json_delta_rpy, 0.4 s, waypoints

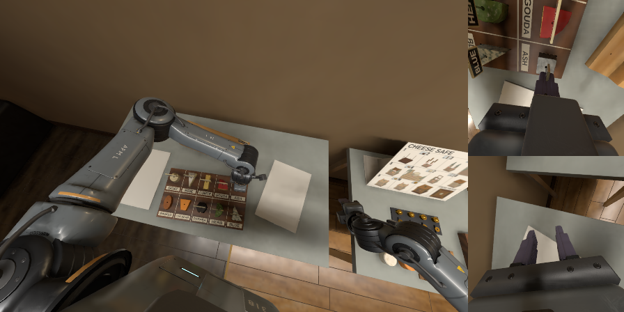R 408 -374 215, 49 -17 -86, -77 -54 -34, 36. L 358 46 113, 0 0 -100, 97 23 0, 3. Base. Head 22 69. Camera 212 20 864, 34 13 -93, 37 -93 0

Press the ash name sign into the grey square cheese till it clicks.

{"right": {"position": {"x": 0.0, "y": 0.3, "z": -0.1}}, "left": {"position": {"x": 0.3, "y": 0.3, "z": -2.9}, "rotation": {"roll": -0.1, "pitch": 0.0, "yaw": -0.1}, "grip": 0.00}, "base": {"forward": -0.1, "left": 0.0, "turn_left": 0.0}}
